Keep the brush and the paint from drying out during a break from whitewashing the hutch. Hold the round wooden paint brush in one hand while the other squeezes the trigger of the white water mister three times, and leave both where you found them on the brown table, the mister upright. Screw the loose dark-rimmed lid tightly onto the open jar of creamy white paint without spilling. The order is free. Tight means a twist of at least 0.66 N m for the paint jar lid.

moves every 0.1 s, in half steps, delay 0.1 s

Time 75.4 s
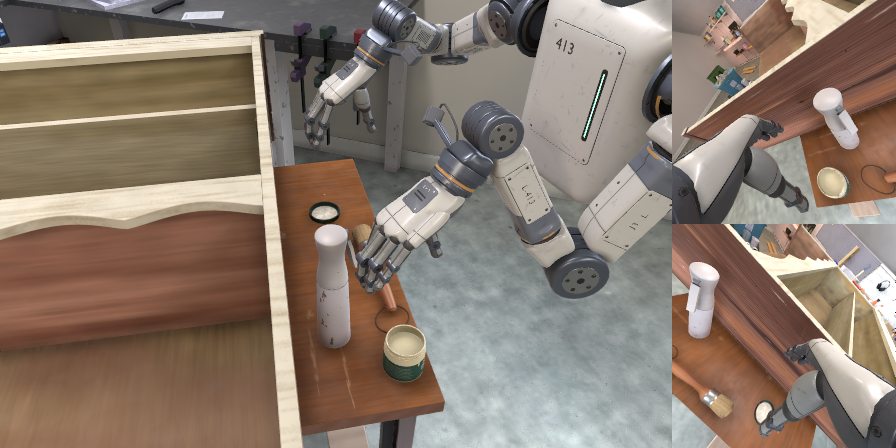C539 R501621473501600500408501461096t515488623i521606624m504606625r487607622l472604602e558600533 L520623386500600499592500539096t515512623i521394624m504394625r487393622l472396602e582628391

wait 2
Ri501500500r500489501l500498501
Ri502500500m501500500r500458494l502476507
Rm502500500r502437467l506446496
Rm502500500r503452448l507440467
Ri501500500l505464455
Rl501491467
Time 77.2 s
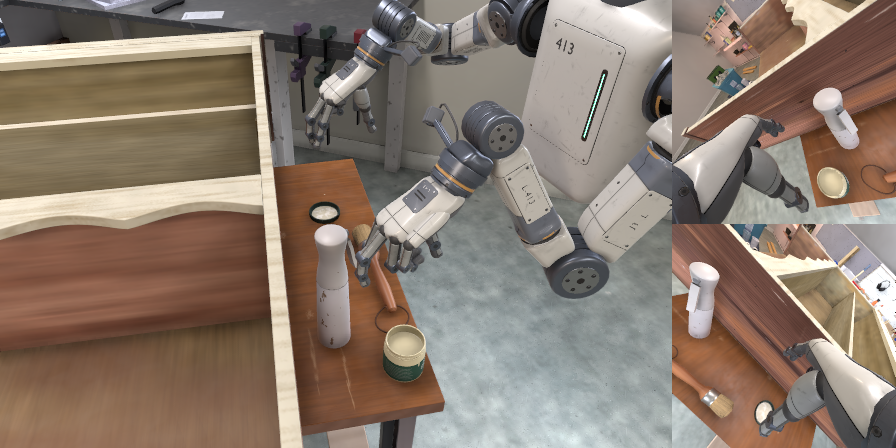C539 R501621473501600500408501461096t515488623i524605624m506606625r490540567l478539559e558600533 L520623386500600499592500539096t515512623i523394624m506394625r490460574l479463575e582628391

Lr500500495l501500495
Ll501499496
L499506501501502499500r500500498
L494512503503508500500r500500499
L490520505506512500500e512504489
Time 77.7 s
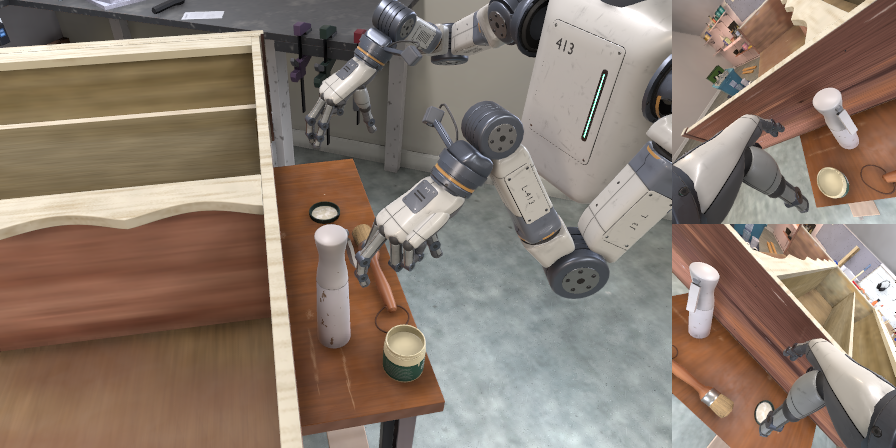C539 R501621473501600500408501461096t515488623i524605624m506606625r490540567l478539559e558600533 L520623386501600500592499539096t515512623i523394624m506394625r490460566l479461560e582628391

L488528508508514500500e515506484
L488536511513518498500e519508485
L488540513517522499500e523508483
L488544516523522502500e529508480
L492546517527520503500e533510479
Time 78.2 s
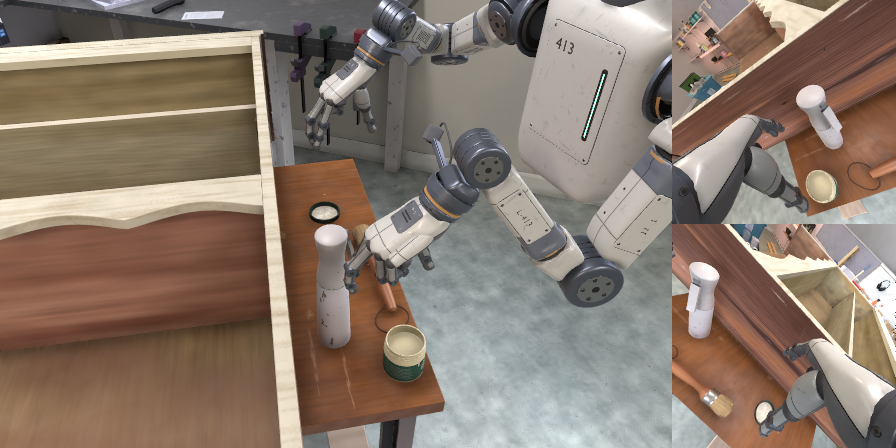C539 R501621473501600500408501461096t515488623i524605624m506606625r490540567l478539559e558600533 L517631389503600509597495523096t515512623i523394624m506394625r490460566l479461559e587629387

L497544519533518503500e536508476
L498540517538516505500e537508474
L501534514541510508500e540506474
L502524507544504508500e541504475
L503516500549500509500e541500475
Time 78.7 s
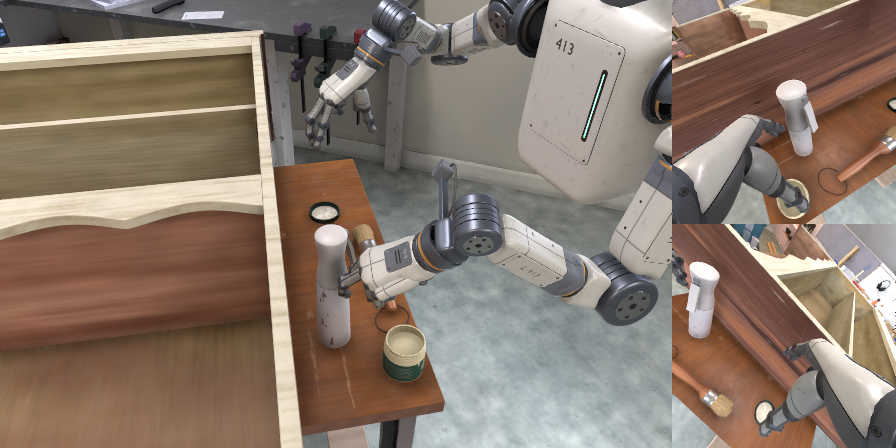C539 R501621473501600500408501461096t515488623i524605624m506606625r490540567l478539559e558600533 L516642395502592539600495505096t515512623i523394624m506394625r490460566l479461559e596631380

L502508489550494510500e543500474
L502498477549486512500e541500475
L500490467547482510500e538498475
L498488458546478509500e537494477
L496486448540476509500e533494479
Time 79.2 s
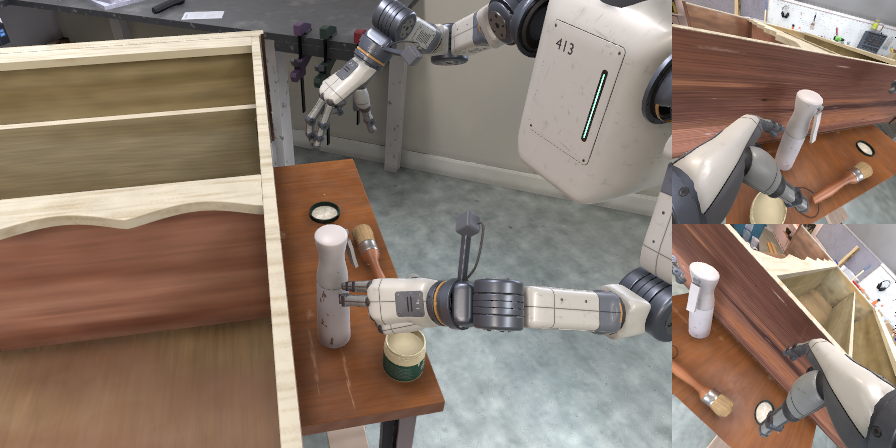C539 R501621473501600500408501461096t515488623i524605624m506606625r490540567l478539559e558600533 L515643393490565576599502512096t515512623i523394624m506394625r490460566l479461559e607631373

L498484439537474509500e530494482
L500484441533474508500e528494484
L500488443527476506500e523492486
L502490450522480506500e518494489
L501492457517484505500e515496492
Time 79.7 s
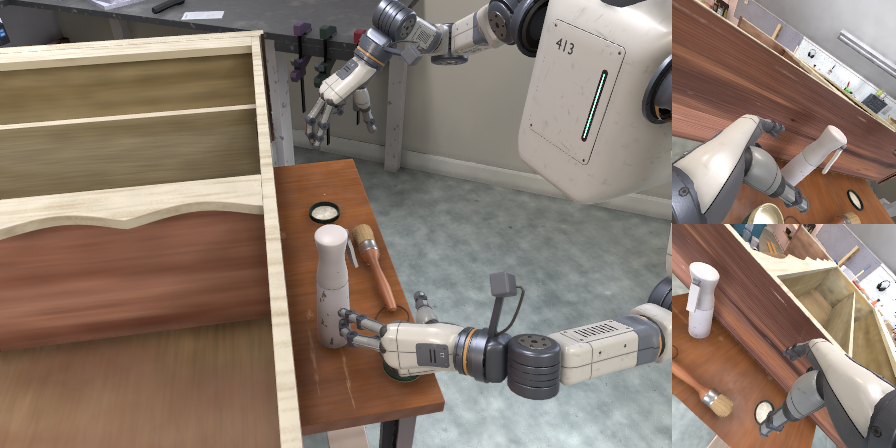C539 R501621473501600500408501461096t515488623i524605624m506606625r490540567l478539559e558600533 L514637378467535588594501535096t515512623i523394624m506394625r490460566l479461559e615629368

L500494470511488502500e511498494
L502498483
L501500496503498500500
L500500500
hold
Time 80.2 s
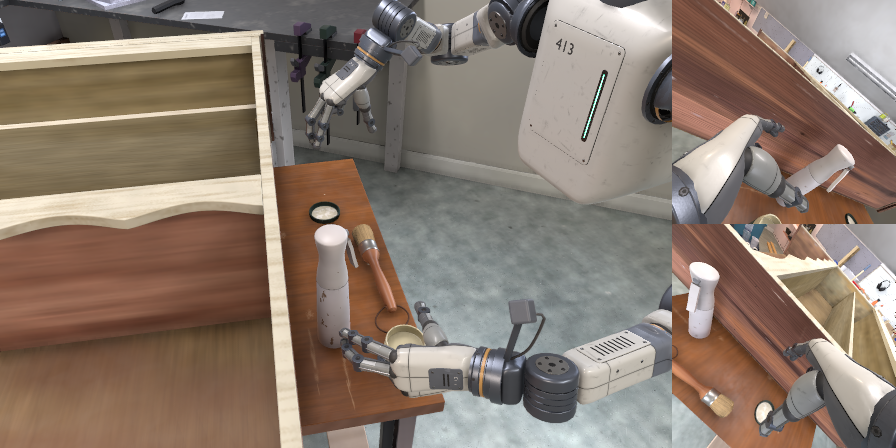C539 R501621473501600500408501461096t515488623i524605624m506606625r490540567l478539559e558600533 L514636371458526587590500543096t515512623i523394624m506394625r490460566l479461559e617629367

hold
R503512497t500506501i500491501m500493500 L497502506t500499500i500502501m500501500
R507528495497502500500t500512501i500485501m500488500 L494504513t500494502i500504502m500503501r500500499l500500499
R512552489494506497500t500513501i500487500m500488500 L488506525t500498500i500501500m500502500r500499500l500500501
R518574484491508498500t500512500i500490500m500488500 L483508533l500500501
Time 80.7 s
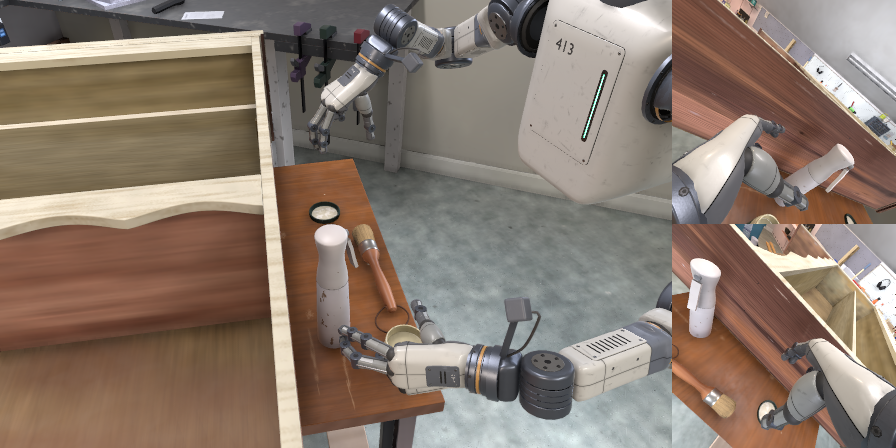C539 R502625472501600499408500462083t515497624i524593626m506597625r490540567l478539559e560602532 L513636373458526587590500543096t515509624i523398625m506396626r490460566l479461559e617629367

R523594480491510498500t500505500i500495500m500494500 L480514543r500500501
R527606479490510496500t500506500i500497500m500495500 L478516548
R527612476489510498500m500499500r500500499 L477516549497500500500t500501500
R526610477489510498500t500513500i500494500m500494499r500500498l501500499 L476514551
R524598479491510498500t500504500i500497500m500497500r500500499l501500500 L478512545
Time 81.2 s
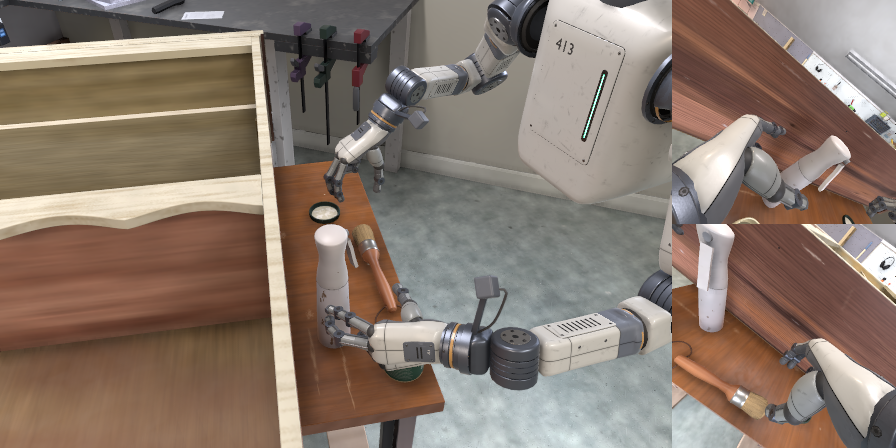C539 R509652466504599489404500471063t515508624i524586625m506588625r490540566l478539559e577613526 L507640385458526587590500543096t515511623i523400626m506396625r490460567l479461560e614631373

R522586482491508498500t500498500i500501500m500499500 L482512538
R515560487493506499500r500500501l500500501 L487508526
R508536494 L492504517
R504516498 L496502507
hold
